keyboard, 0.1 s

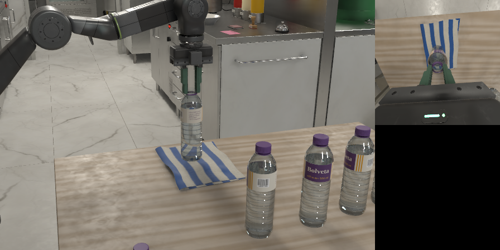R 8 370 1250, 0 100 0, 95 0 30, 26. Camera 608, 0 36 93, 100 1 0

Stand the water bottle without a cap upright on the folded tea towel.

> f5 w1 x5
